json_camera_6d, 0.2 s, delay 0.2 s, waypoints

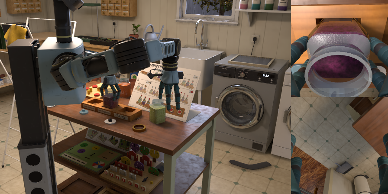R 94 17 1174, -1 94 34, -20 -33 92, 112, tips 19 -66 131, 19 66 131, -19 66 131, -19 -66 131. L -210 -4 1726, -1 94 34, 82 20 -54, 71, tips 19 42 131, 19 -45 131, -19 -44 131, -19 43 131. Base. Camera 678, 1 -94 -34
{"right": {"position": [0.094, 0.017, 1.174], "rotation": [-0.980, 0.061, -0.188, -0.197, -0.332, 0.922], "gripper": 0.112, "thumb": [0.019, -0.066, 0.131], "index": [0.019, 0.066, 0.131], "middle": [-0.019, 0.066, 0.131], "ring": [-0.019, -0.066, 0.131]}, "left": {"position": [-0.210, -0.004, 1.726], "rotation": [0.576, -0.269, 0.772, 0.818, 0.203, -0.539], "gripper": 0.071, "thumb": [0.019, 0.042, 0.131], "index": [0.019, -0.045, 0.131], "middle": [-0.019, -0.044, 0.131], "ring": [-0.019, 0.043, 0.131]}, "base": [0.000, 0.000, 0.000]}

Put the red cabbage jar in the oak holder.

{"right": {"position": [0.095, 0.017, 1.173], "rotation": [-0.980, 0.061, -0.188, -0.197, -0.333, 0.922], "gripper": 0.112, "thumb": [0.019, -0.066, 0.131], "index": [0.019, 0.066, 0.131], "middle": [-0.019, 0.066, 0.131], "ring": [-0.019, -0.066, 0.131]}, "left": {"position": [-0.210, 0.000, 1.727], "rotation": [0.569, -0.273, 0.775, 0.822, 0.199, -0.534], "gripper": 0.057, "thumb": [0.019, 0.015, 0.126], "index": [0.019, -0.001, 0.120], "middle": [-0.019, -0.001, 0.120], "ring": [-0.019, 0.001, 0.120]}, "base": [0.000, 0.000, -0.001]}
